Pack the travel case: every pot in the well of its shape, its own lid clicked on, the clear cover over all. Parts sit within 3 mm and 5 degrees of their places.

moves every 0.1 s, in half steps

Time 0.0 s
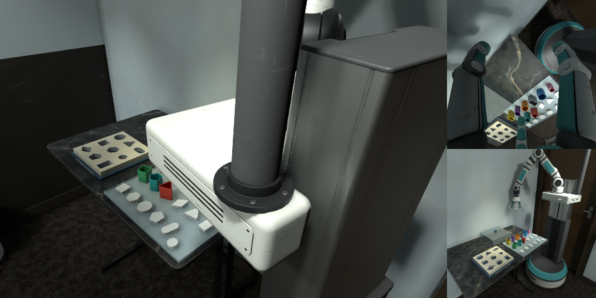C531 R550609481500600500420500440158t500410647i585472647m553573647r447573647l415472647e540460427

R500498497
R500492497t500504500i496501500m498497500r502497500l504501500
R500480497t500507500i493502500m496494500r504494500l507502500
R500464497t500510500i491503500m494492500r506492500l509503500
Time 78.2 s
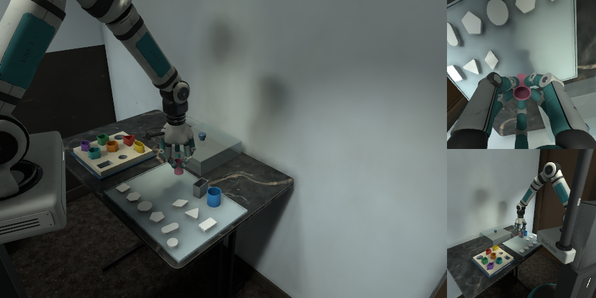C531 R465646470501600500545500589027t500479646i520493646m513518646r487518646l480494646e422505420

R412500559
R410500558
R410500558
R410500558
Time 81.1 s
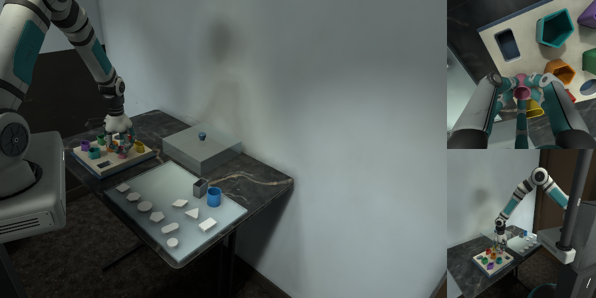C531 R407659509500600501545499589027t500479646i520493646m513518646r487518646l480494646e398516445

R500508497
R500508497
R500508497
R500508497
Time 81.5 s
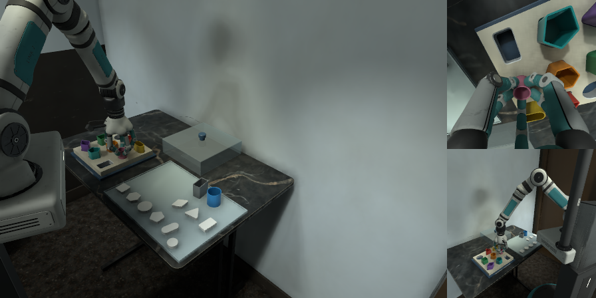C531 R407661509500600501545499589027t500479646i520493646m513518646r487518646l480494646e398517446

R499506499i487505493m491489493r507489493l511504494
R499504499
hold
hold
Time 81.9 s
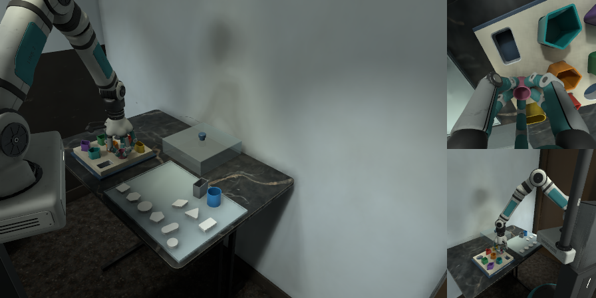C531 R407662509500600501545499589027t500480646i520494646m513518646r487518646l480494646e398518447

hold
R500500497t500504498i493502497m496494497r504494497l506502497
Rt500499500i499500500m500499500r501500500l501500500
Ri501500500m500501500r500501500l499500500
R500502497m500501500r500501500
Rt500499500i501500500m500501500r499501500l499500500
R500496497m501501500l499500500
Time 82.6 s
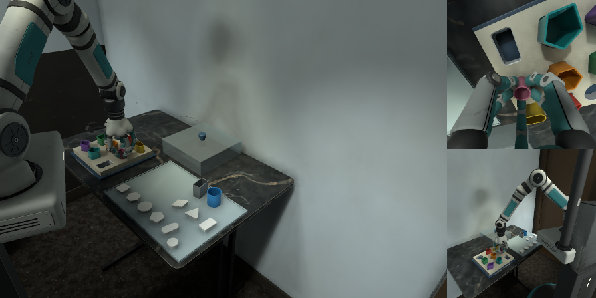C531 R407663509500600501545499589031t500477646i522493647m514520647r486520647l478493646e398518447

R500476497499500499500t500496500i504499500m503503500r497503500l496499500
R503456497
R517450489497498500500t500497500r499502500
R535456476497496500500
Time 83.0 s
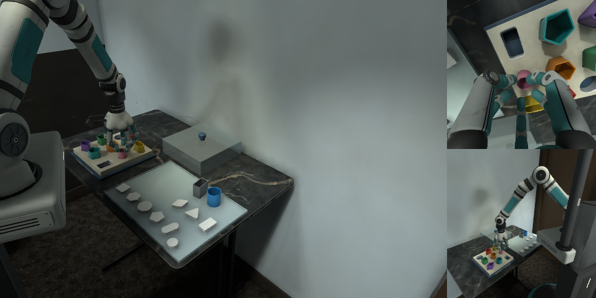C531 R410655507500600500544500590038t500474646i526492647m516523647r484522646l475492646e398514443

R559468460500496500500t500495500i504498500m502503500r498503500l496498500
R579478448500496500500t500492500i507497500m504505500r496506500l493497500
R590488442500494500500t500492500i507497500m504506500r496506500l492497500
R591494441500494500500i505498500m503504500
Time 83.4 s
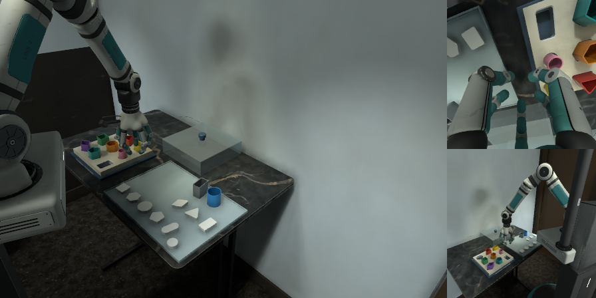C531 R427651497500600500541500591052t500466646i532490647m520527647r480527646l468489646e405509436

R591496438500494500500i503499500
R591494438500494500500r499501500
R590494440499494499500
R591494441499496499500
